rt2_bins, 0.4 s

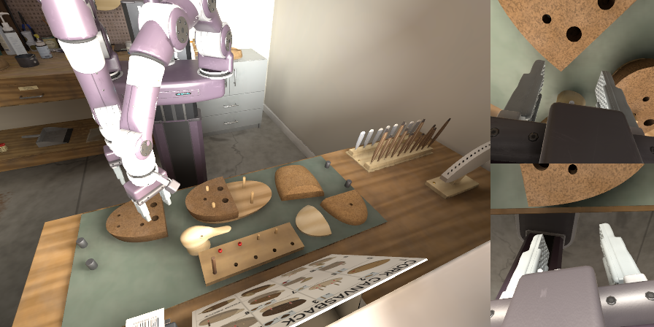R 320 -112 126, 0 0 -100, 33 -94 0, 60. L 459 -32 120, -1 1 -100, -68 73 1, 60. Base. Camera 900 115 644, -74 18 -65, 20 98 4

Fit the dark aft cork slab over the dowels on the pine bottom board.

0 128 128 128 128 128 128 92 144 113 129 128 128 69 92 128 128 128
